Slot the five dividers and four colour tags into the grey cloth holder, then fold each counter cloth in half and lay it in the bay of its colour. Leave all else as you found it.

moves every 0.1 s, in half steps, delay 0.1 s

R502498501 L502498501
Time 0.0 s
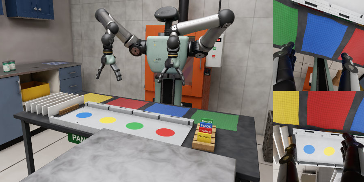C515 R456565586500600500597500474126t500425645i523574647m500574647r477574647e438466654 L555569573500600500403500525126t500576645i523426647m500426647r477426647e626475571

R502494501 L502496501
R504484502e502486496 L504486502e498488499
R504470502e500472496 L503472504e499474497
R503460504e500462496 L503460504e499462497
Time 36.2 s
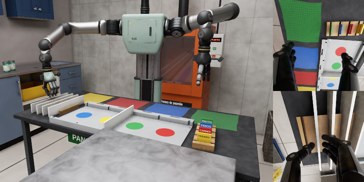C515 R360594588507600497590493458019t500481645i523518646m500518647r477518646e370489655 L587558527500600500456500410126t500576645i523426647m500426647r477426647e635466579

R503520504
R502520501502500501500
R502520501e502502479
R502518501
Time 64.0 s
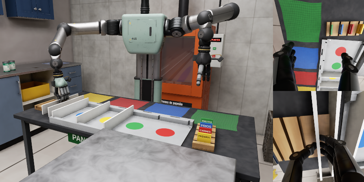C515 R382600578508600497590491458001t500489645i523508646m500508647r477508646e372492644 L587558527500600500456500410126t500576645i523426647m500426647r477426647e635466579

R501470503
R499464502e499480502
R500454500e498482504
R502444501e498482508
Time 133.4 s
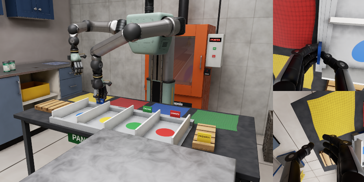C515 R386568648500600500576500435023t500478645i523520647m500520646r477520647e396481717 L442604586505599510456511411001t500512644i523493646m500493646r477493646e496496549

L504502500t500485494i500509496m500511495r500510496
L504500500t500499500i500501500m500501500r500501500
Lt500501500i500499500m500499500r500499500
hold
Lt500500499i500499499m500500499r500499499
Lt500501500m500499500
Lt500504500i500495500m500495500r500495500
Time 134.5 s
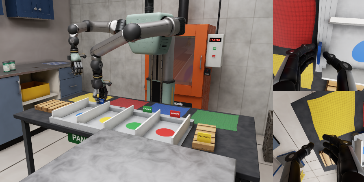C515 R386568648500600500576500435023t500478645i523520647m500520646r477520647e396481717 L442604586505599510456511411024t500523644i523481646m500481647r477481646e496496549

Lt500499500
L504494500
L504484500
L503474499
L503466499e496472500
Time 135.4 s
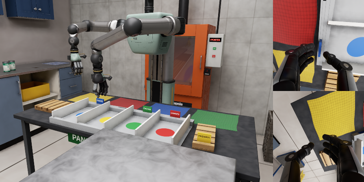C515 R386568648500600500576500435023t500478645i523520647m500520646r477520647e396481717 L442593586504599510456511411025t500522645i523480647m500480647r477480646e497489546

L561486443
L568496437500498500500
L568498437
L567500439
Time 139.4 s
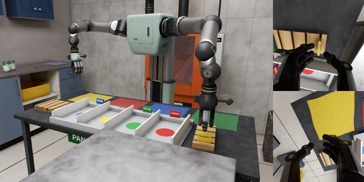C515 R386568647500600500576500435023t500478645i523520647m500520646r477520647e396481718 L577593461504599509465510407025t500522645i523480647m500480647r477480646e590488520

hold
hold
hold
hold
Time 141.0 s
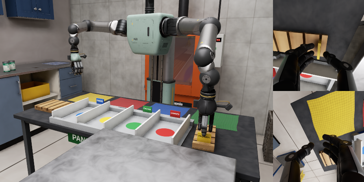C515 R386568647500600500576500435023t500478645i523520647m500520646r477520647e396481718 L577599462504600508465509407025t500522645i523480647m500480647r477480646e590491519

L501518503
L501514503
L499506502
L499500502
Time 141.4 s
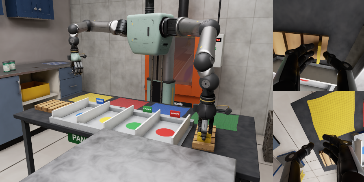C515 R387568647500600500576500435023t500478645i523520647m500520646r477520647e396481718 L577603462504600508465509407025t500522645i523480647m500480647r477480646e589493519

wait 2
Lt500499500i500502500m500502500r500501500
Lt500496500i500505500m500505500r500504500
Li500505500
Lt500496500i500506500m500505500r500504500
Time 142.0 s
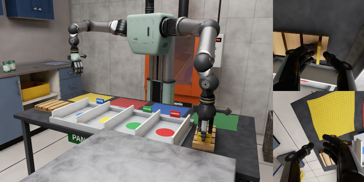C515 R387568647500600500576500435023t500478645i523520647m500520646r477520647e396481718 L577604462504600508465509407022t500521645i523482647m500482647r477481646e589493519

Lt500496500i500506500m500505500r500504500
Lt500496501i500506500m500505500r500504501
Lt500496501i500506500m500505500r500504501
Lt500496500i500506500m500505500r500505500
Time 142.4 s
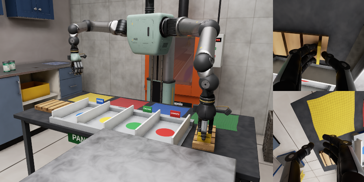C515 R387568647500600500576500435023t500478645i523520647m500520646r477520647e396481718 L577604462504600508465509407011t500517645i523489647m500488647r477486647e589493519

Lt500494500i500506500m500505500r500506500
Lt500499500i500501500m500505500r500506500
Li500500499m500500499r500506500
Lt500486494i500509496m500507497r500506497
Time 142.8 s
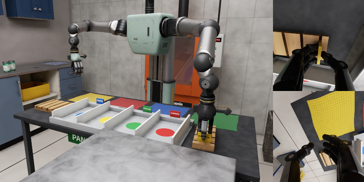C515 R387568648500600500576500435023t500478645i523520647m500520646r477520647e396481718 L577603462504600508465509407005t500514646i523492648m500492647r477491647e589493519

Lt500474486i500516493m500513494r500510494
Lt500466478i500520490m500518491r500516491
Lt500467479
Lt500468480
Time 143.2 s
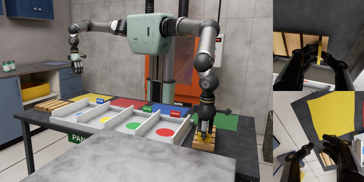C515 R387568647500600500576500435023t500478645i523520647m500520646r477520647e396481718 L577604462504600508465509407002t500512645i523493647m500493646r477493646e589493519

Li500520490
hold
hold
L501488503
L501478503
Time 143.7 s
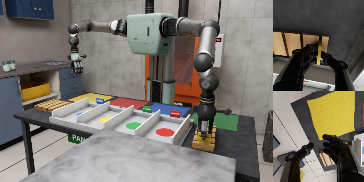C515 R387568647500600500576500435023t500478645i523520647m500520646r477520647e396481718 L577604462504600508465509407002t500512644i523493647m500493646r477493646e589494519

L502474501
L502470501
L501460503
L501450503
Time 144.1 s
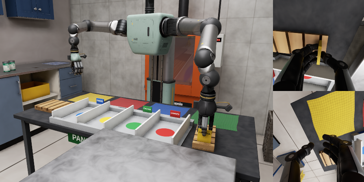C515 R387568648500600500576500435023t500478645i523520647m500520646r477520647e396481718 L577599462504600508465509407002t500512644i523493647m500493646r477493646e591491520

L497434507
L490428515
L471448537
L454476558
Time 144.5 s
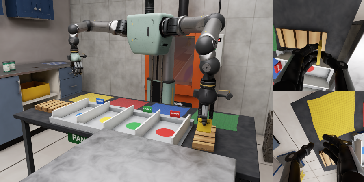C515 R387568647500600500576500435023t500478645i523520647m500520646r477520647e396481718 L575586463503600508465508407002t500512644i523493647m500493646r477493646e596485522

L443492568500502500500
L442498570
L440498569502502501500
L442498570e498494499
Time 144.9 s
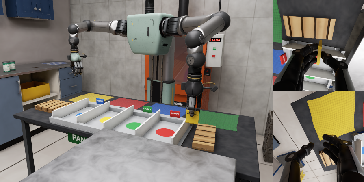C515 R387568648500600500576500435023t500478645i523520647m500520646r477520647e396481718 L564583476504600507464508407002t500512644i523493647m500493646r477493646e602484524

Re497498496 L443498568503502499500
L442498570
L443500568502502501500
L443498568
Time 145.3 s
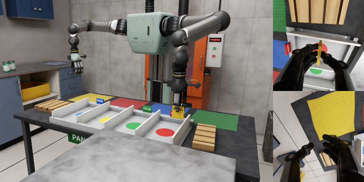C515 R387568648500600500576500435023t500478645i523520647m500520646r477520647e396481717 L550583491505600508463509407002t500512644i523493647m500493646r477493646e601483524

L442498570502502501500
L442498570e469496487
L443498568500502500500e465494485
L442498570e459496484
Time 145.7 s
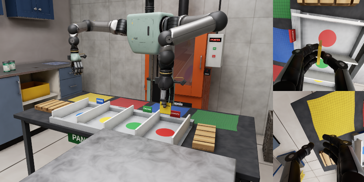C515 R386568648500600500576500435023t500478645i523520647m500520646r477520647e396481717 L537583505504600509462510408002t500512644i523493647m500493646r477493646e597483522

L442498570502502501500e454500485
L442498570e448496484
L443498568502502501500
L443498568
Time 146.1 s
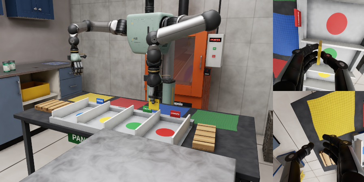C515 R386568648500600500576500435023t500478645i523520647m500520646r477520647e396481718 L524583520505600509461510408002t500512644i523493647m500493646r477493646e587482519

L442500570
L443498568500502500500e424498492
L445498567e418484496
L445498569502502501500e416482499
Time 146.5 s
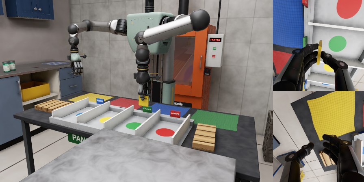C515 R386568648500600500576500435023t500478645i523520647m500520646r477520647e396481718 L511583534505600508460510409002t500512644i523493647m500493646r477493646e573482516

L443498568502502501500t500469481m500518491r500517491
L445500567
L443500568502502501500
L444498566
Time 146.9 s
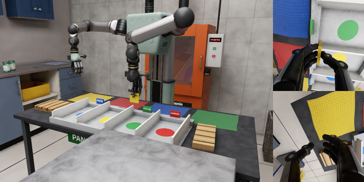C515 R386568648500600500576500435023t500478645i523520647m500520646r477520647e396481718 L497583549505599509459510410002t500512644i523493647m500493646r477493646e555481516

L443498568
L446502565500502500500
L457520552e429512523
L471540537
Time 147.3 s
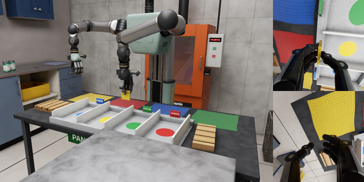C515 R386568648500600500576500435023t500478645i523520647m500520646r477520647e396481718 L484583563505599509457510410002t500512644i523493647m500493646r477493646e537483520

L486546520
L497544505
L503532499
L504522500
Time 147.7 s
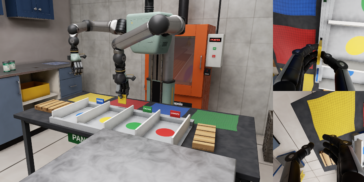C515 R386568648500600500576500435023t500478645i523520647m500520646r477520647e396480717 L479592568505599509457511410002t500512644i523493647m500493646r477493646e529488523

L502510501
hold
hold
hold
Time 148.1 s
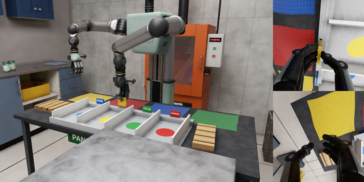C515 R386568648500600500576500435023t500478645i523520647m500520646r477520647e396480718 L479595568505599509457510410002t500512644i523493647m500493646r477493646e528491523

hold
hold
L504500500
hold
L504500500
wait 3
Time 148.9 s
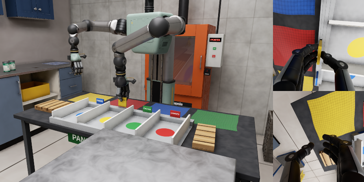C515 R386568648500600500576500435023t500478645i523520647m500520646r477520647e396480718 L480596568505599509457510410002t500512644i523493647m500493646r477493646e529491523

hold
L504502502497500501500
L504504502497498501500
L504504502498498499500
L502504501
L503506499
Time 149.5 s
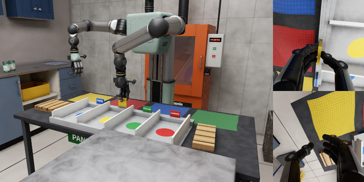C515 R386568648500600500576500435023t500478645i523520647m500520646r477520647e396480718 L480597568505600508458509410002t500512644i523493647m500493646r477493646e528491523

L503508499
L503508499
L502506501
L504506502
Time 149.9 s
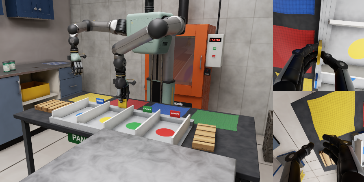C515 R386568648500600500576500435023t500478645i523520647m500520646r477520647e396480717 L480598568505600508458509410002t500512644i523493647m500493646r477493646e528492524

hold
hold
hold
L503502499
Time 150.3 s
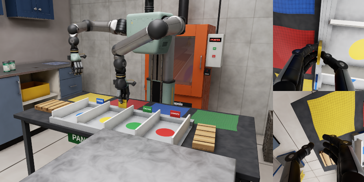C515 R386568648500600500576500435023t500478645i523520647m500520646r477520647e396480718 L480599568505600508458509410002t500512644i523493647m500493646r477493646e528493524

L503508499
L502510501
L502510501
L502508501
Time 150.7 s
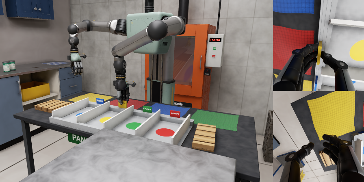C515 R386568648500600500576500435023t500478645i523520647m500520646r477520647e396480718 L480601568505600508458509410002t500512644i523493647m500493646r477493646e527494524

L502508501
L503508499
L503510499
L502510501
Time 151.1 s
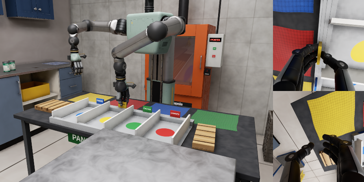C515 R386568648500600500576500435023t500478645i523520647m500520646r477520647e396480717 L480603568505600508458509410002t500512644i523493647m500493646r477493646e527495524

L502508501
hold
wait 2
L504504502t500484492i500510496m500510496r500509496
L504500502t500501500i500501500m500501500r500501500
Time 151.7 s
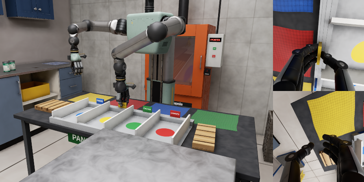C515 R386568648500600500576500435023t500478645i523520647m500520646r477520647e396480717 L480604568505600508458509410002t500512644i523493647m500493646r477492646e527496524

Li500499500m500499500r500499500
hold
Lt500500499i500499500m500499500r500499500
Li500499500m500499500r500499500
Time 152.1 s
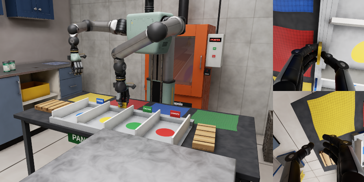C515 R386568648500600500576500435023t500478645i523520647m500520646r477520647e396480717 L480604568505600508458509410006t500514645i523491647m500491647r477491647e527496524

Lt500504500i500495500m500495500r500495500
Lt500509500i500488499m500489499r500490499
L503498499t500510501m500490500r500491500
Lt500505500i500493499
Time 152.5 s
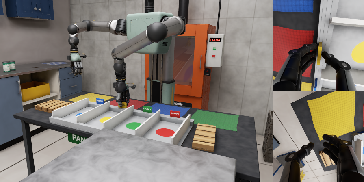C515 R386568648500600500576500435023t500478645i523520647m500520646r477520647e396480717 L480604568505600508458509410018t500519644i523484647m500484646r477484646e527496524

L503494499t500501500
L502488501t500499500m500499500
L502480501
L504474500
